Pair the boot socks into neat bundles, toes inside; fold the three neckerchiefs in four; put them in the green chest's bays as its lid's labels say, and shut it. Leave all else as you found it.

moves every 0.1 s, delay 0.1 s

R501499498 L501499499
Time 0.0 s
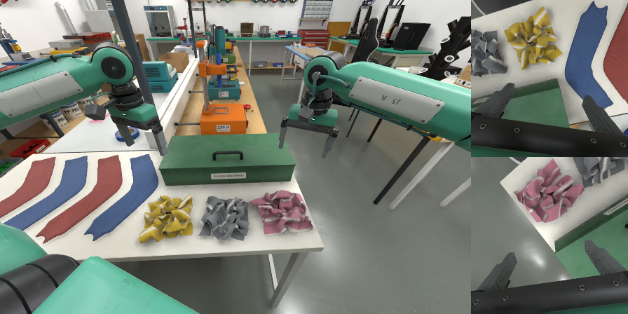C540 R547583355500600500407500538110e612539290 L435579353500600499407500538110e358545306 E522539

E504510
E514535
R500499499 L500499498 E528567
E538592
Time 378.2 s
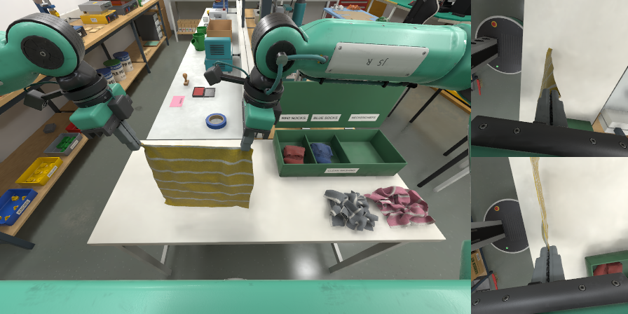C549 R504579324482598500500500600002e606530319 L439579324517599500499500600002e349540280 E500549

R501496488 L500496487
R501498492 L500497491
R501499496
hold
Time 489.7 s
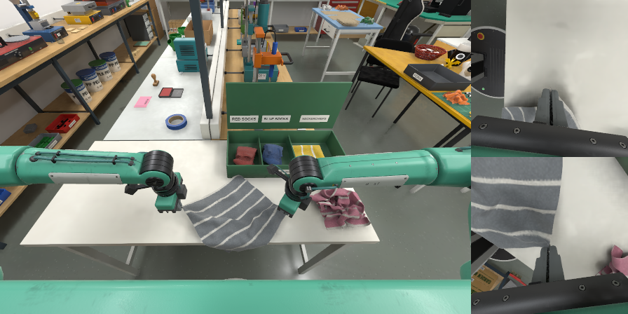C549 R542647315500600500559500581001e631572304 L450645317500600500500500600002e361568300 E500549

hold
hold
hold
hold
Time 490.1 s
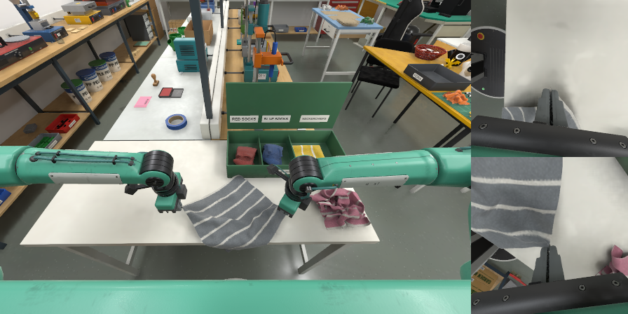C549 R542647315500600500559500581001e631572304 L450645317500600500500500600002e361568300 E500549

hold
hold
hold
hold
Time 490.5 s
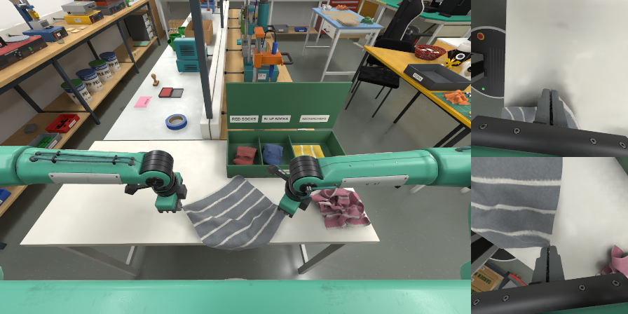C549 R542647315500600500559500581001e631572304 L450645317500600500500500600002e361568300 E500549

hold
hold
hold
hold
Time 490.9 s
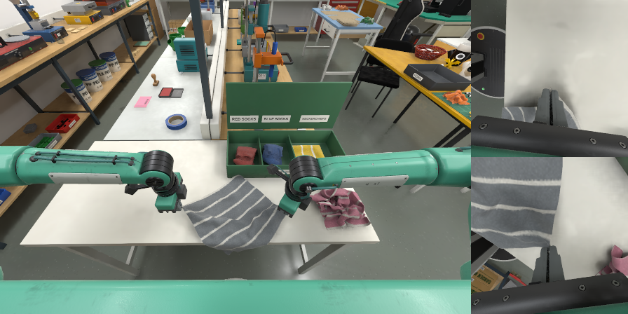C549 R542647315500600500559500581001e631572304 L450645317500600500500500600002e361568300 E500549

hold
hold
hold
B500504500
B500514500
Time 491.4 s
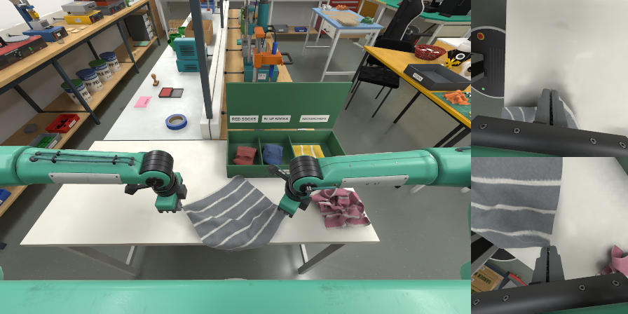C549 R542647315500600500559500581001e631572304 L450645317500600500500500600002e361568300 E500549

B500528500
B500540500
L495501499500499499500 B500550501
L498500499 B500557501
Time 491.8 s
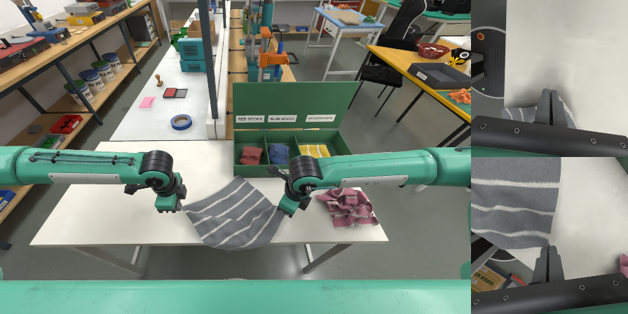C549 R541647315500600500559500581001e627572304 L449645317500600500500500600002e357568299 E500549

B500561500
B500562500
B500561501
B500557501
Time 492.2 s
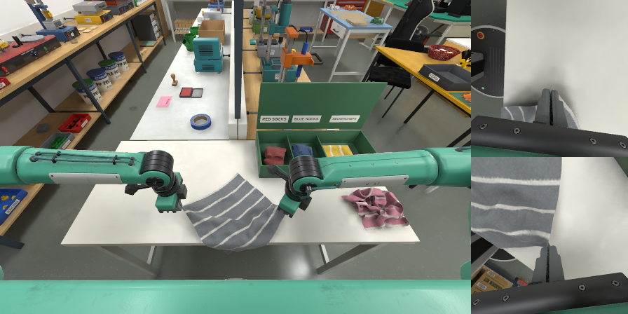C549 R542647315500600500559500581001e628572304 L450645317500600500499500600002e358568300 E500549

B500550501
B500540500
B500528500
B500515500
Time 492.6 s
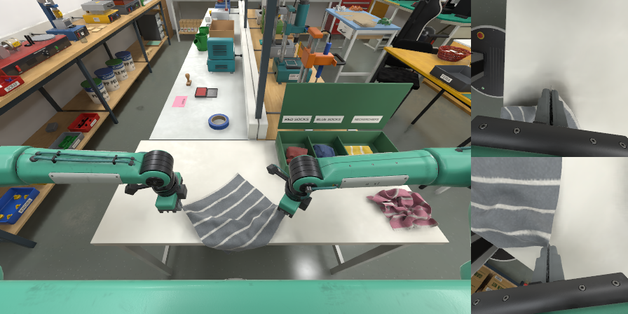C549 R542647315501600500559499581001e632572304 L451646318501600500499500600002e362568300 E500549

hold
hold
hold
hold
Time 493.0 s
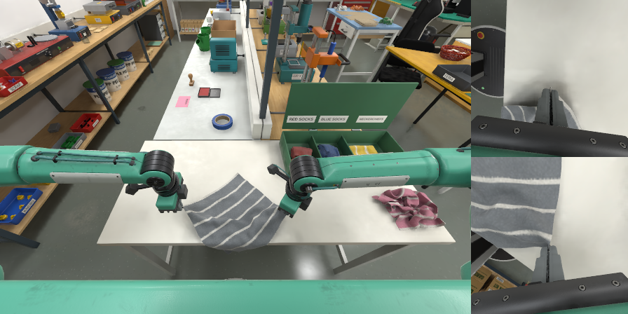C549 R542647315500600500559500581001e631572303 L451645317500600500499500600002e362568300 E500549

hold
hold
hold
hold
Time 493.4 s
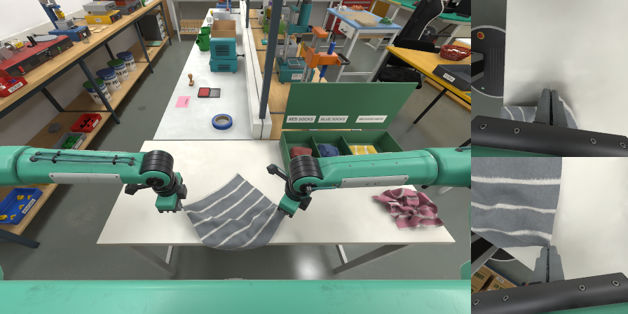C549 R542647315501600500559500581001e632572304 L450645317500600500499500600002e362568300 E500549

L501499499
hold
hold
hold
hold
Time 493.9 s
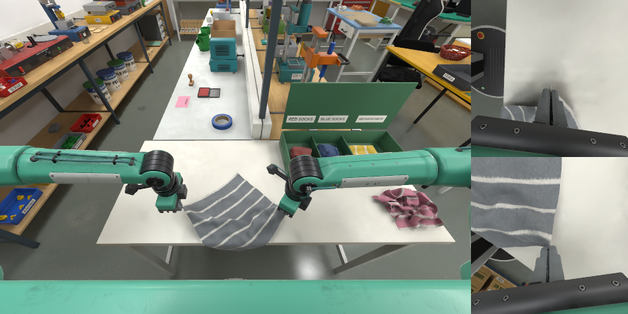C549 R542647315500600500559500581001e631572304 L450645317500600500499500600002e362568300 E500549

R499502500 L497503499
R497504501 L494507499
R494507503 L490511498
R491508504 L487514498500501500500
R490508505 L486513498
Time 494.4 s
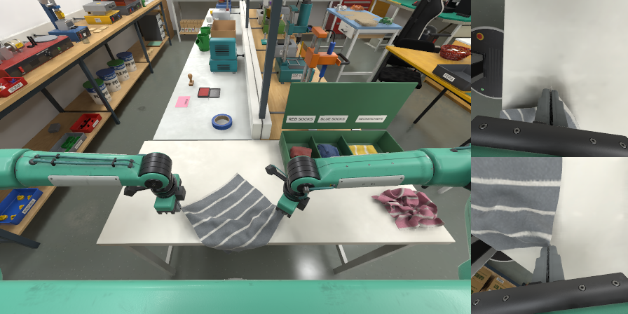C549 R540650316500600500559500581001e629574306 L447649317500600500499500600002e359570297 E500549

R490507507 L487510498
R491505509500498500500 L489507497
R492503511500496500500 L491504496
R492502514500495501500 L491502496
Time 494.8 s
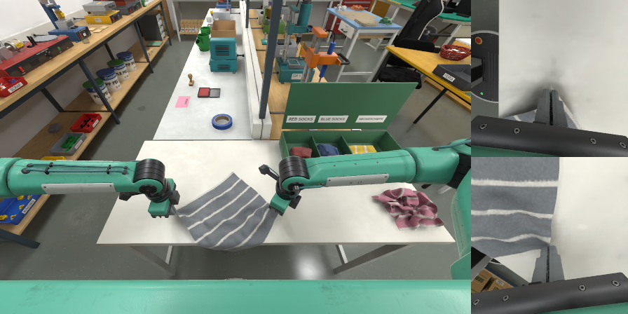C549 R536653320501600500557500582001e624576309 L442654316500600500500500600002e356571292 E500549

R492502517501494501500 L492502496
R491501519501494500500 L493502496
R491501521500495500500 L493501496
R491501522500495500500 L494501495
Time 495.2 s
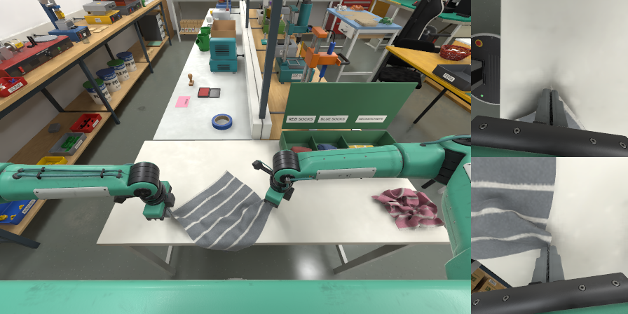C549 R532654328500600500550500586001e620576313 L438655315500600500500500600002e353571289 E500549

R490500522501495500500 L496500495
R490500522501494500500e485496511 L497500495
R490500522500493500500 L498500495
R489499523500492500500 L499500495
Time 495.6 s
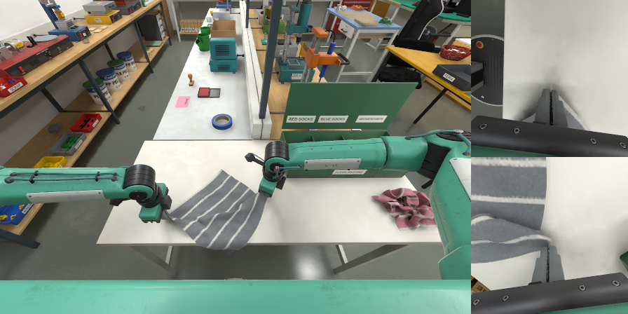C549 R528654337500600500544500590001e615575316 L437655314500600500500500600002e352571287 E500549

R489500523500492500500 L499500494
R488500524501493500500 L499500494
R488499524501493501500 L499500494
R488499523500493501500 L499500495
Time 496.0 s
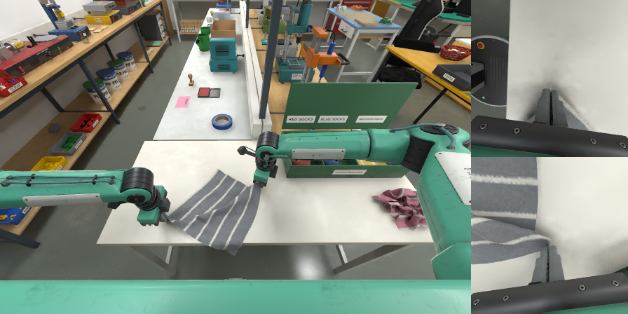C549 R522655349500600500532500595001e607575321 L436656311500600500500500600002e351571285 E500549

R488499522500492500500 L500500495
R487500520501493500500 L501500495
R486500520501493500500 L501499495
R485500520500493500500 L501499495
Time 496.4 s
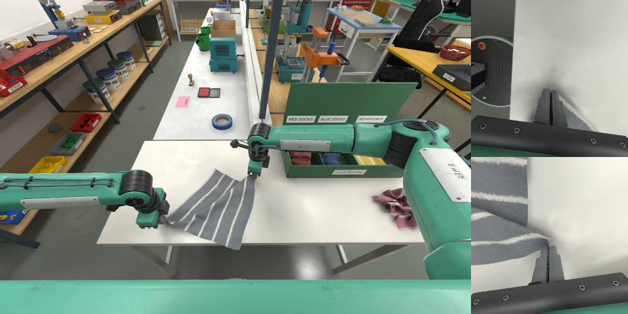C549 R517655358500600500522500598001e599575325 L436656309500600500500500600002e351571285 E500549

R484499521500494500500 L502500495
R483499520501494500500 L502500495
R484499519501494500500 L503499496
R486499516500493500500 L502499496
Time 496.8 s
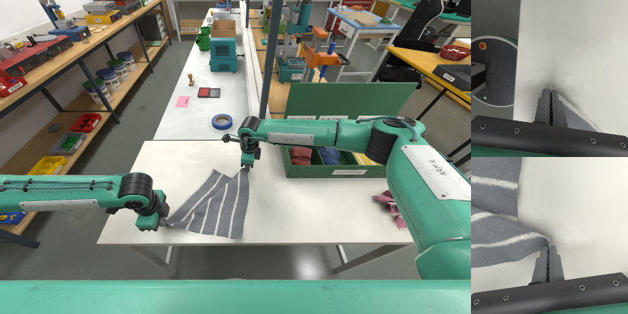C549 R509655368500600500512500599001e589576328 L436656308500600500500500600002e351572285 E500549

R488500513500493500500 L502500496
R491500509501494501500 L502500497
R495499505501494501500 L502499498
R498499502
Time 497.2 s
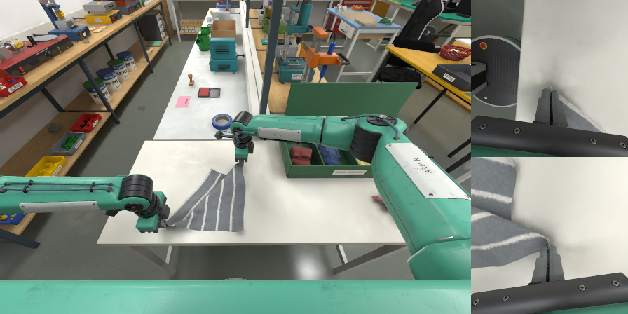C549 R504655373500600500503500600001e584576330 L437656307500600500500500600002e352572285 E500549

hold
hold
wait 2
R502499499
R503499499 L502499499
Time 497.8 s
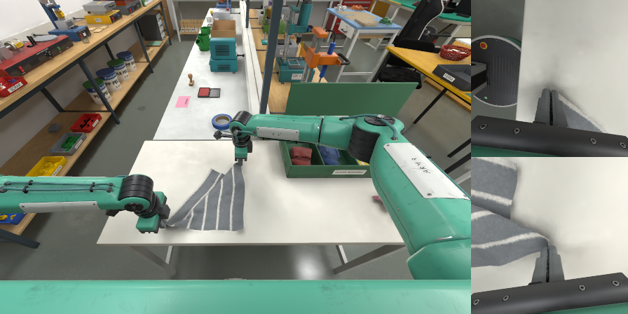C549 R504655374500600500500500600001e583576330 L437656307500600500500500600002e351572285 E500549

hold
hold
hold
R501499499500499500508
R501499500500499500517
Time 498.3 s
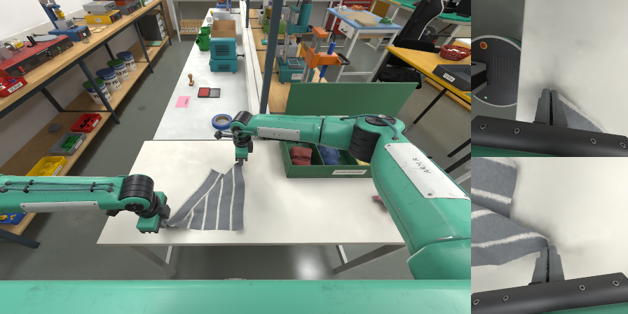C549 R504655374500600500500500600001e584576330 L437656307500600500500500600002e352572285 E500549

hold
R501498500500500500510
hold
R501496499
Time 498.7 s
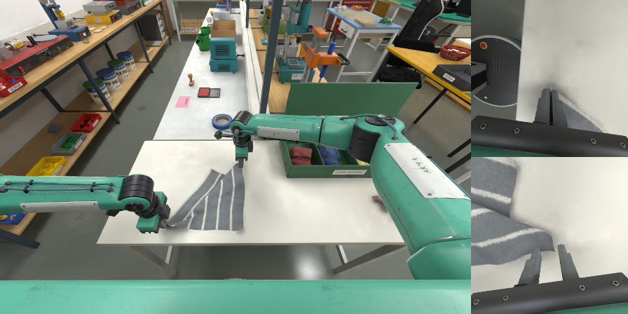C549 R504655374500600500500500600028e583576330 L437656307500600500500500600002e352572285 E500549

R501490498
R501483496
R501479492
R501479489
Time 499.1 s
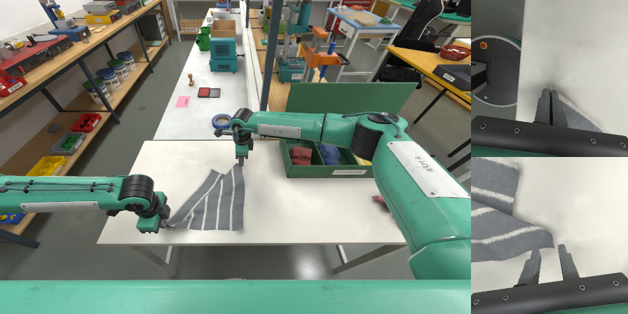C549 R505650373500600500500500600028e585573330 L437656307500600500500500600002e352572285 E500549

R501485484
R500491479
R500495471
R500495463501500499500e510493498
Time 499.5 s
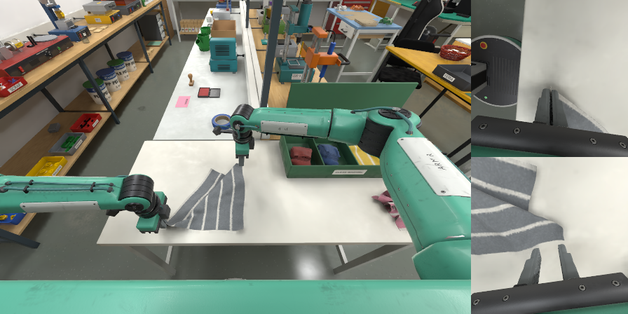C549 R504645367500600500500500600028e588571329 L437656307500600500500500600002e352572285 E500549

R500495457
R498496452
R498497450500500500500
R499497450
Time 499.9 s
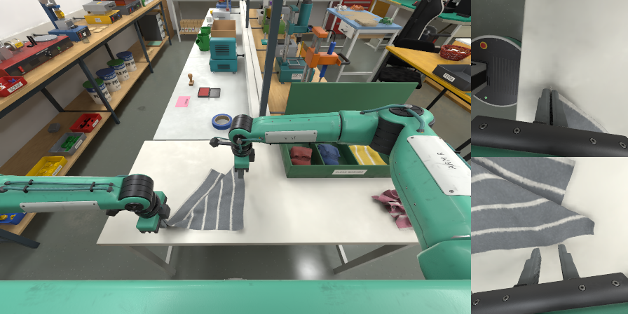C549 R503643350501600502500498600028e592568329 L437656307500600500500500600002e351572285 E500549

R499497452501500500500
R499498454
R499499460
R499500464500500500500
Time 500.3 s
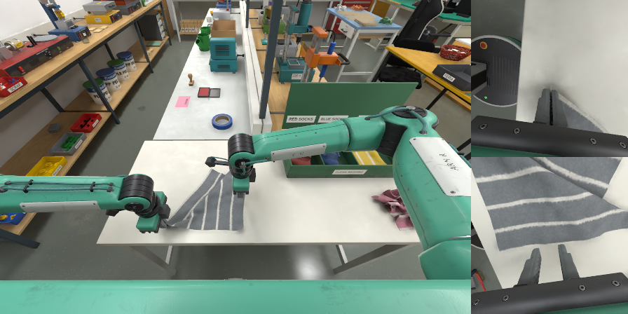C549 R503642329501600503500497600028e594569328 L437656307500600500500500600002e351572285 E500549

R499503470
R499507473
R499512475
R500515476
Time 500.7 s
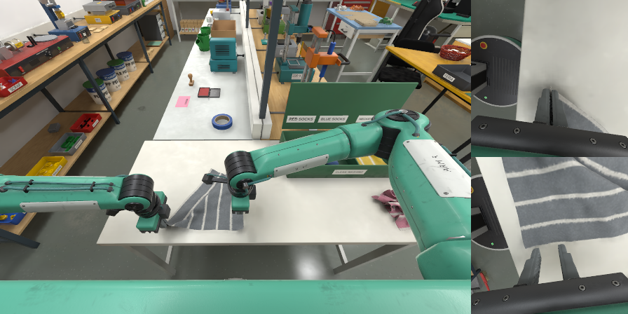C549 R502644316501600503500497600028e592572328 L437656307500600500500500600002e352572285 E500549

R500517479e494511500
R499516482
R500513487
R500509491
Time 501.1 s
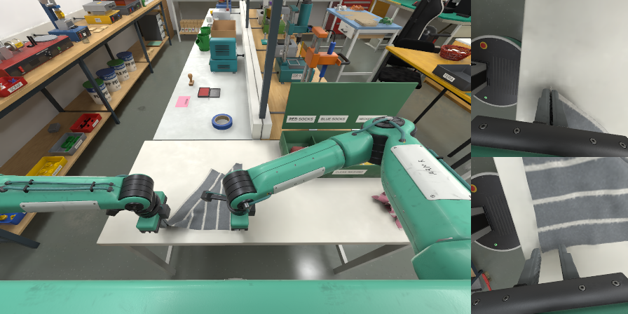C549 R501651306501600503500497600028e588578328 L437656307500600500500500600002e352572285 E500549

R501504495
hold
hold
hold
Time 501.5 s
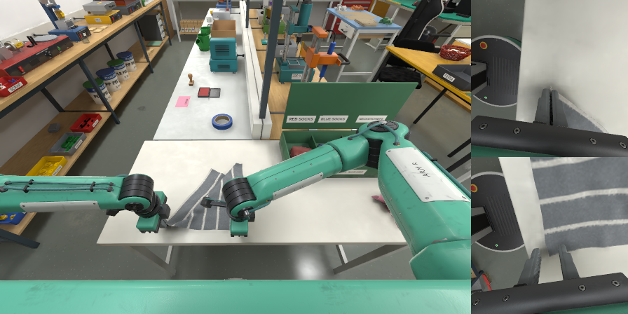C549 R501653305501600503500497600028e588579328 L437656307500600500500500600002e352572285 E500549

R501504499
R502509499499500501500
R502511499
R502509499499501501500
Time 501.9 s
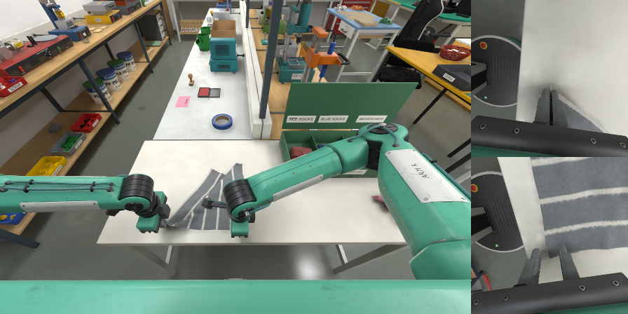C549 R502656304500600502500498600028e589580328 L437656307500600500500500600002e352572285 E500549

R502505499
R502502499500500500500
R501500499
hold
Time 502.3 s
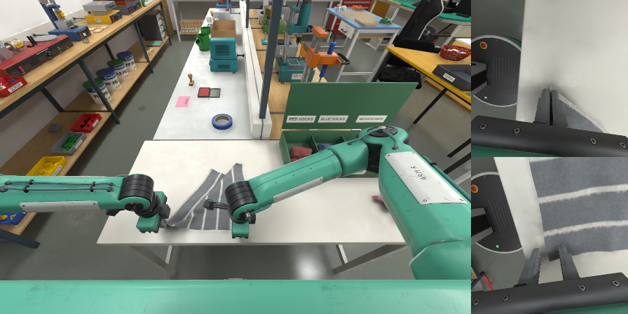C549 R502658304500600501500499600028e589582327 L437656307500600500500500600002e352572285 E500549

hold
R501500499
R501501499
R501502499
R501503499
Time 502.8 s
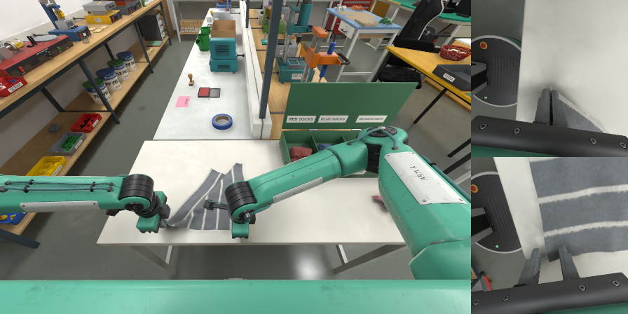C549 R502659304500600501500499600028e589583327 L437656307500600500500500600002e352572285 E500549

R501503499
R501502499
R501503499
hold
R501502499
hold
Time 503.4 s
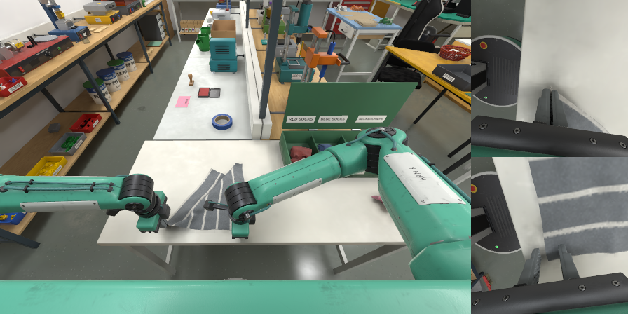C549 R502659305500600502500498600028e589583327 L437656307500600500500500600002e352572285 E500549

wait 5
R501502499499500500496
R501502500
R501502501500500500497
R501502501
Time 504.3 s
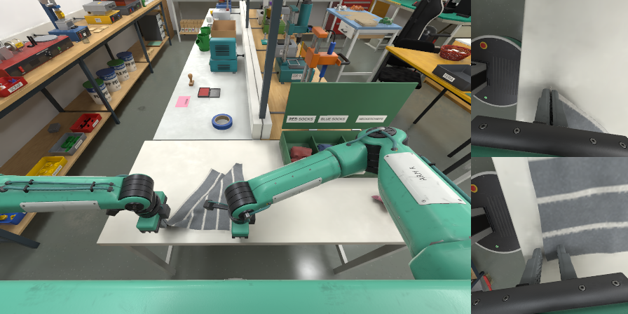C549 R502659305500600502500498600021e589583327 L437656307500600500500500600002e352572285 E500549

R501502501500500500496
R501502502
R501502502499500500495
hold
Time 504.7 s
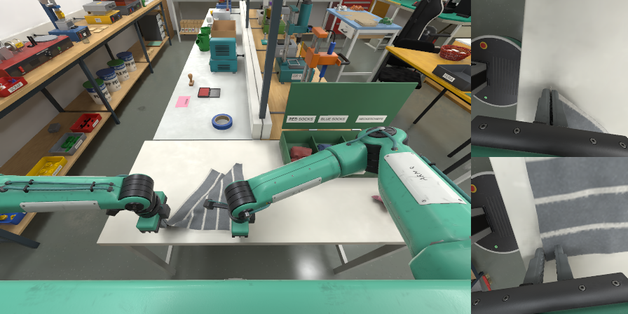C549 R502659306500600501500499600014e589583327 L437656307500600500500500600002e352572286 E500549

R501502502500500500496
hold
R501502502500500500497
R502502502
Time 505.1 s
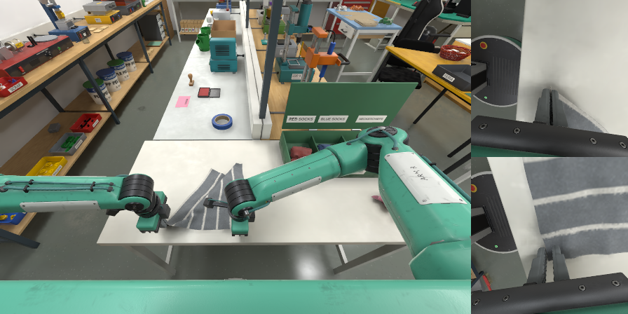C549 R502659307500600501500499600008e589582327 L437656307500600500500500600002e352572286 E500549

R502503503500500500497
hold
R501503501
hold
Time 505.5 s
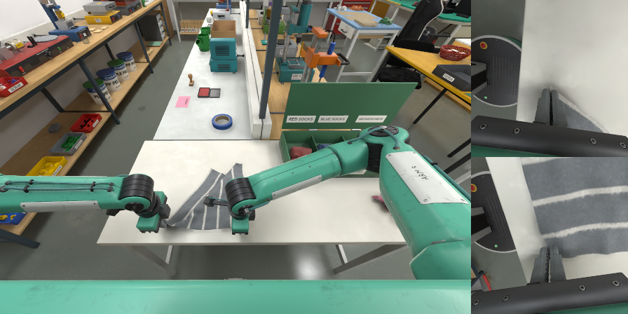C549 R502659307500600501500499600004e590582327 L437656307500600500500500600002e351572286 E500549

R501503501
R500503500
hold
hold
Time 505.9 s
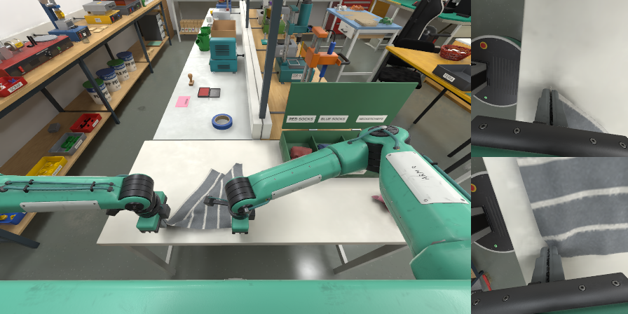C549 R502659308500600501500499600002e590582327 L437656307500600500500500600002e352572285 E500549

R501501499
hold
R501502499
hold
hold
hold
R500502499
hold
R501502499
R501502499
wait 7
R501503499
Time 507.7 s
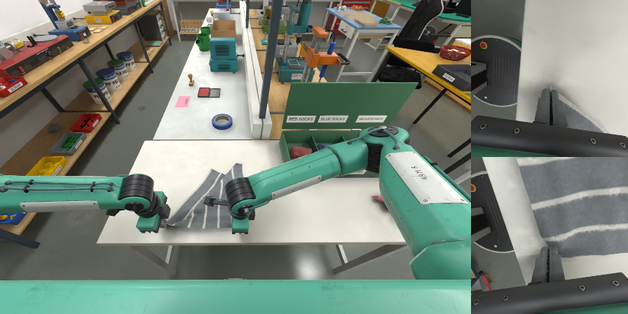C549 R502659308500600501500499600002e590582327 L437656307500600500500500600002e352572285 E500549

R501502499
hold
hold
hold
hold
hold
hold
R501503499
hold
R501502499
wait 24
R501500499 L501498499
R501496499 L501496499
R501491499500501501500 L501493500e500494502
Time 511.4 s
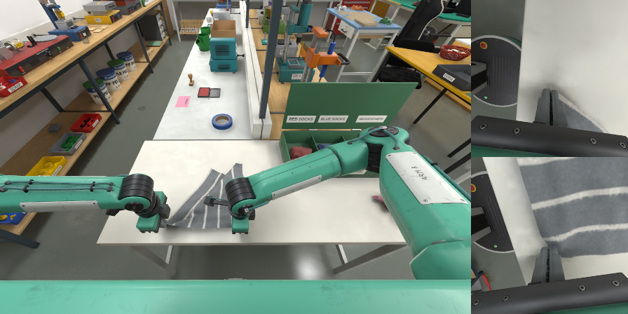C549 R502659308500600501500499600002e590582327 L437656307500600500500500600002e352572285 E500549

R500487499 L502491500
R501485499500500500500 L502490500
R501486499 L501491500
R500489499499500500500 L501492500
